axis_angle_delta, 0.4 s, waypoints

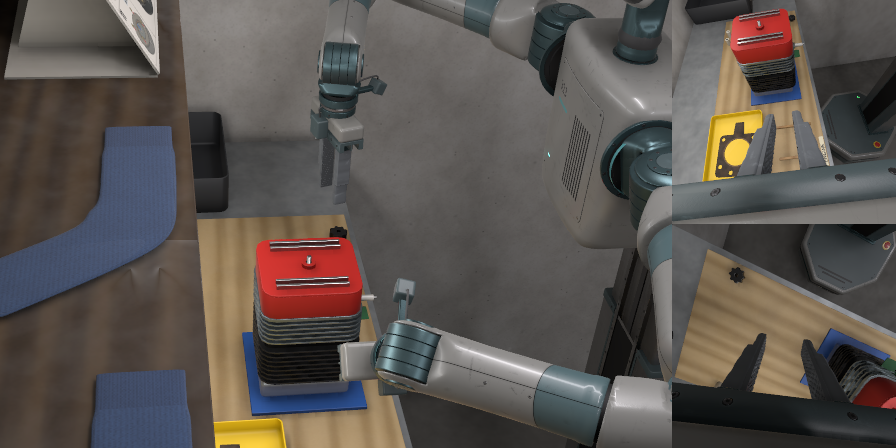R 464 -244 241, 0 1 -100, -27 96 1, 50. L 502 323 326, 0 -71 -71, -100 0 0, 24. Base. Camera 797 1455 1394, -16 -80 -58, -99 15 6

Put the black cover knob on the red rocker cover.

right position: -4.3 -13.1 -11.7; rotation: -0.02 0.02 1.00 9.1
left position: 0.0 -0.1 0.1; rotation: 0.91 0.07 -0.41 0.1
base: 0.0 0.0 0.0
